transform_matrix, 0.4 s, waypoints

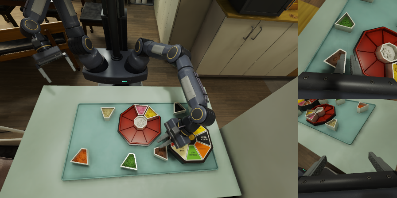R 340 -231 912, 58 45 -68, 56 -82 -7, 110. L 681 235 859, 19 -55 -81, -94 -34 1, 14. Base. Camera 841 103 1479, -53 13 -84, 7 99 10
right matrix: 0.591 0.564 0.577 0.340 0.342 -0.823 0.454 -0.231 0.731 -0.071 -0.679 0.912; gripper: 0.110
left matrix: 0.275 -0.942 0.191 0.681 -0.763 -0.335 -0.553 0.235 0.585 0.007 -0.811 0.859; gripper: 0.014
base: 0.000 0.000 0.000

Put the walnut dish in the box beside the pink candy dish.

right matrix: 0.590 0.564 0.577 0.340 0.342 -0.823 0.454 -0.231 0.731 -0.071 -0.678 0.912
left matrix: 0.255 -0.949 0.186 0.685 -0.767 -0.315 -0.558 0.236 0.588 0.000 -0.809 0.828
